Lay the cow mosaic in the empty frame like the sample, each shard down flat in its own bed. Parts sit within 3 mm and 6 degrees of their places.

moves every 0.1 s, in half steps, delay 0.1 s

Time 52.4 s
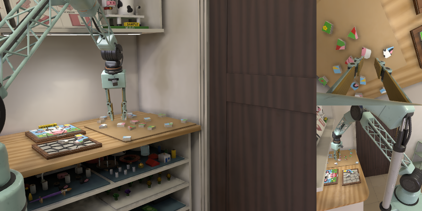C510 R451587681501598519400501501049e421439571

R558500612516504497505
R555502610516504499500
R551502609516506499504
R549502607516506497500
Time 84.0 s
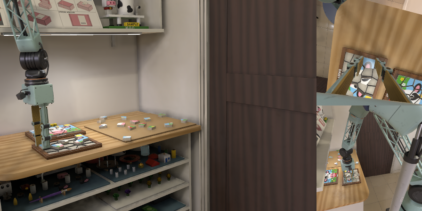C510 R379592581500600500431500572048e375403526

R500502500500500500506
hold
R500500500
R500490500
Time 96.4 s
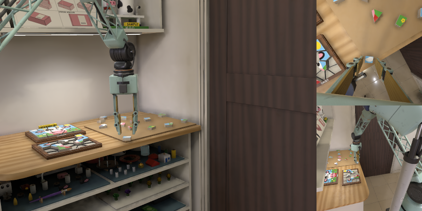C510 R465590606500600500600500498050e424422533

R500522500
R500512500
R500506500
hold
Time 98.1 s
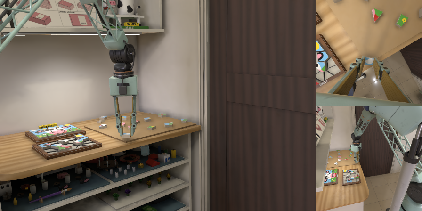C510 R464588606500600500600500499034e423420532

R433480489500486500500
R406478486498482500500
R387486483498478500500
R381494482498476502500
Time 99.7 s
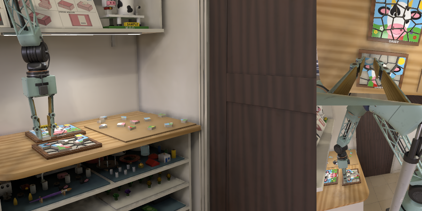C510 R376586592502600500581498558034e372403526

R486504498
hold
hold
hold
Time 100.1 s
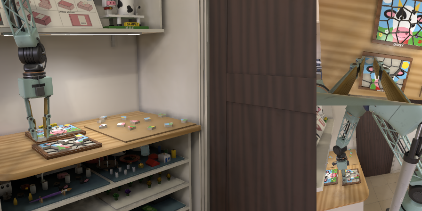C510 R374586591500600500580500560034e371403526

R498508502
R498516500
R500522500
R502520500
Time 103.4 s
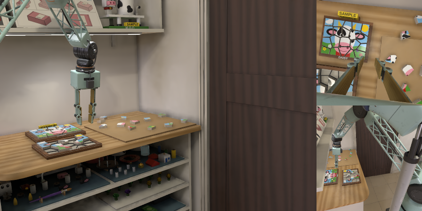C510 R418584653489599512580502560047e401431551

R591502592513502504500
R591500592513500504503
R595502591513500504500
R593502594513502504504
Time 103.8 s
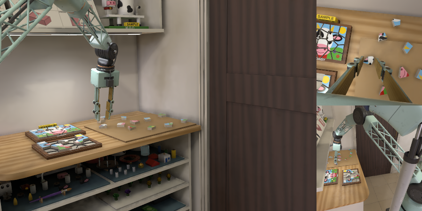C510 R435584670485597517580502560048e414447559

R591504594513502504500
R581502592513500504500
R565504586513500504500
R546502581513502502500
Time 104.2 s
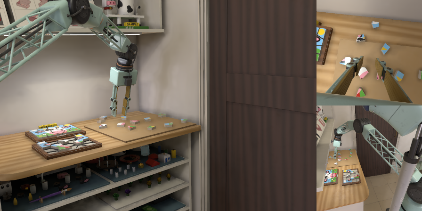C510 R453584689481596521580502560051e426471568

R519504578511502502503
R497502576511502502500
R461504578511502502500
R422502578511502502500
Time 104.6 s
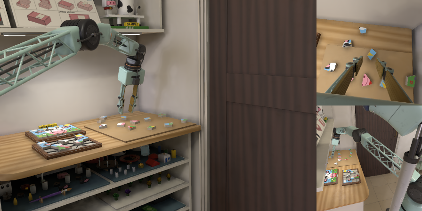C510 R456584704479594525580502560054e427493576

R393506573511500502500
R385512562509500505500
R395514548509502505500
R407516538509502505500
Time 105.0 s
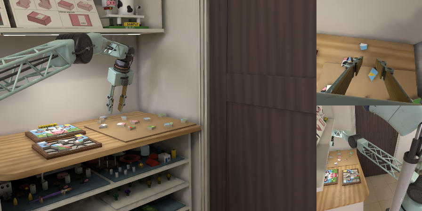C510 R434585718477593530580501560054e416498581

R431506524
R456508516
R477506508502500502500
hold
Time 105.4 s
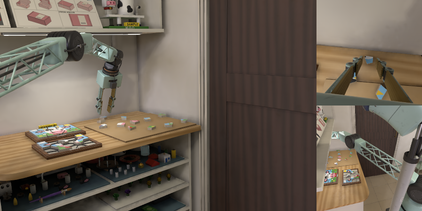C510 R422588723476591533580500559054e410495582

hold
hold
R500514502500496502500
R501528504500492502500
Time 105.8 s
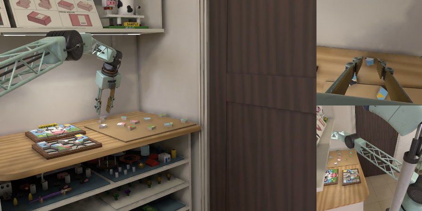C510 R421587723475591533580500560054e410496582

R501540506
R500536502
R500522500
hold
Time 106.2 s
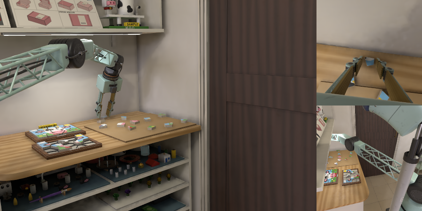C510 R421595723474591532578501562054e411503584

R500500500
hold
R500502500500500500460
R500502500500500500460
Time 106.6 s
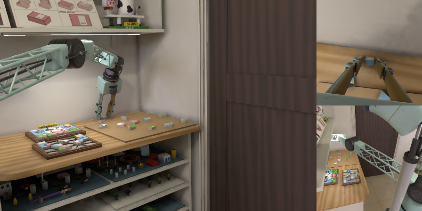C510 R421595723473591532578501562054e411503583

R500500500500500500460
R500500500500500500460
R500500500500500500460
hold
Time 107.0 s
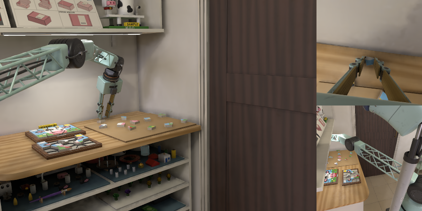C510 R421594723473591533578500562032e411502583

hold
R500512500500500498500
hold
hold
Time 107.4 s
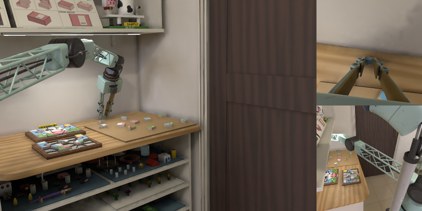C510 R421594723474591533578500562030e411501583

R500502500500500500500
hold
hold
hold
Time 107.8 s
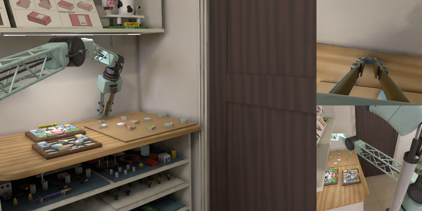C510 R422592723474590534578500562017e411500583

hold
hold
hold
hold
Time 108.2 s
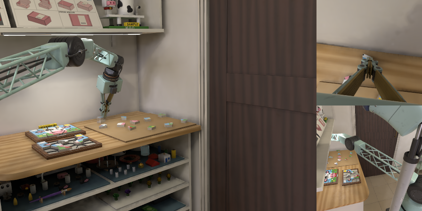C510 R421594723474591533578500562000e411501583

R500502502500500500540
R500502502500500500540
R500502500500500500540
R500504500500500500540
R500504500500500500534
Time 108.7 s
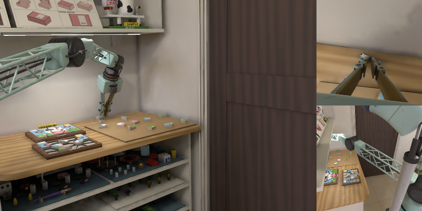C510 R422594723474591533578500562029e411501583

hold
hold
hold
R500500502
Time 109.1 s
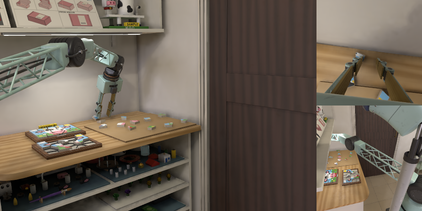C510 R421593723473591533578500562056e411501583

R500492502500500498500
R500480500
R500468500
R500468500
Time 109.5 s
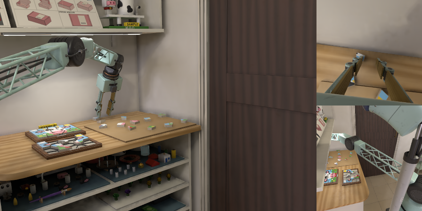C510 R422590723474591533578500562056e411500583

R500482500
hold
R500500500
hold
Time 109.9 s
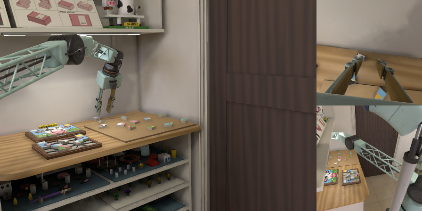C510 R422588723474591533578500562056e411499583

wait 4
R498500500
hold
hold
hold
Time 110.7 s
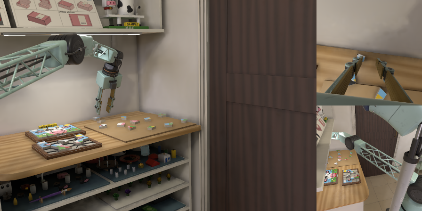C510 R421587723474591533578500562056e411499583

R514498489496500499493
R532494474493500495487
R561488453486500490500
R584482435481500485488
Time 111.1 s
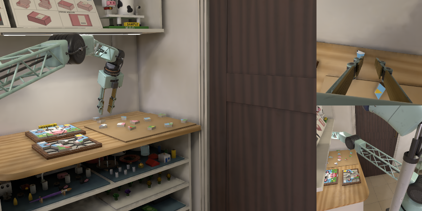C510 R428586718477593529578500562043e413497582

R599496424477500484500
R602504418477500482494
R604512417475500482500
R600512418475500482500
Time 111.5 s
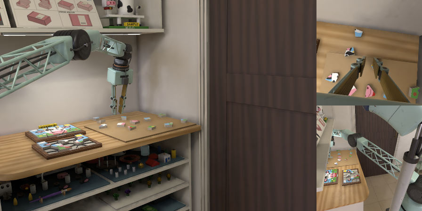C510 R449586702488598515578500562030e420495579

R589516428477500482500
R573512439481498485500
R550508459486498488500
R530506475488500492500
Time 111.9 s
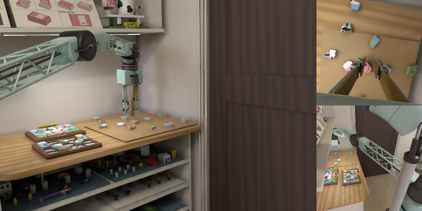C510 R465588690497600503578500563030e425496577

R512504488
hold
hold
hold
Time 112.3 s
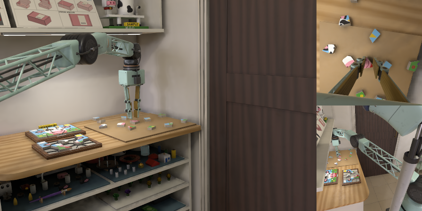C510 R467588688499600500578500563030e425499578

B503500500
B513500500
B527500500
B541500500
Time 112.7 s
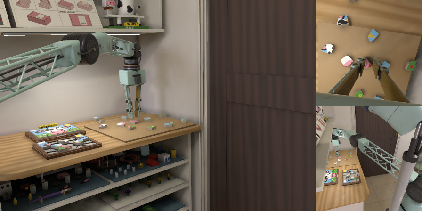C510 R471588692500600500578500563030e428499581

B550500500
B556499500
B557499500
B555500500
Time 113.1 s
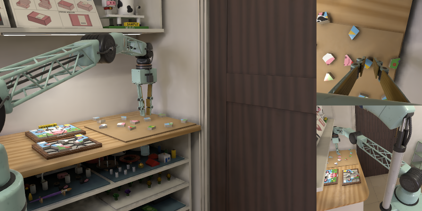C510 R489588706500600500578500562030e446499596

B547500501
B537500501
B524500500
R500498500
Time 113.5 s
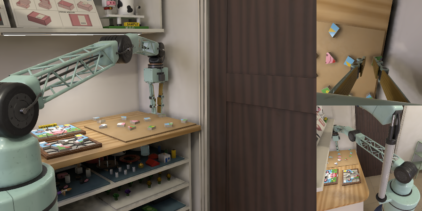C510 R501589717499600500578501563030e459500607

hold
hold
hold
hold
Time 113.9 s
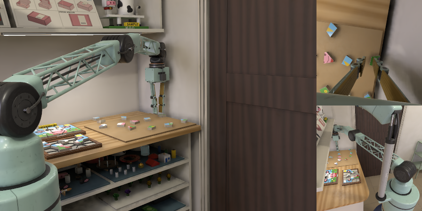C510 R501589716499600500578500563030e459500606

hold
R504506501
R507512503
R507516503
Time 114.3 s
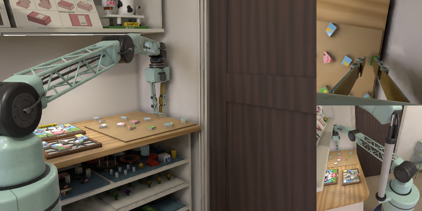C510 R502590717500600500578500563030e460502607

R502512502
R500510500
R498506500
R493502495
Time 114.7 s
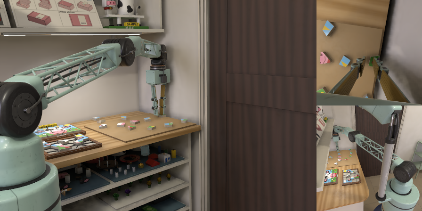C510 R503592717500600500578500563030e460503607

R488502490
R479502483
R474502480
R474502480
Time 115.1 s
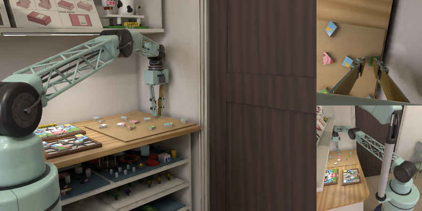C510 R499592714500600500578500563030e458490605

R481502485
R488492492
R496484499500502500520
R503482506500508500500
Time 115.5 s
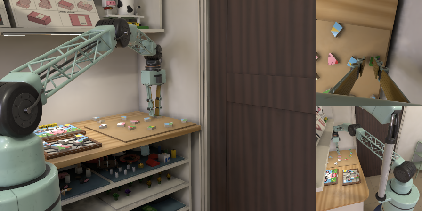C510 R496590712500600500578500562030e456483603

R510490509500514500500
R514500512498524500500
R517496515500530500500
R513498514500524500500
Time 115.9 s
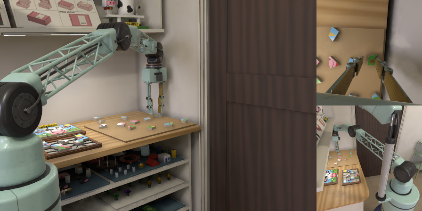C510 R499589714500600500587500549050e457490605

R508498509500514500500
R503502506500506500500
R502502502
hold
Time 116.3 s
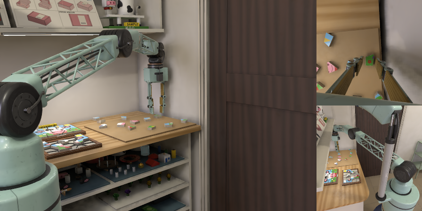C510 R500589715500600500590500543050e458494606

hold
R500508500
R502514500
R502520500
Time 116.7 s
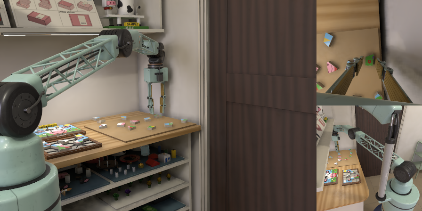C510 R500590715500600500590500543050e458495606

R500518500
R500514500
hold
R500502500
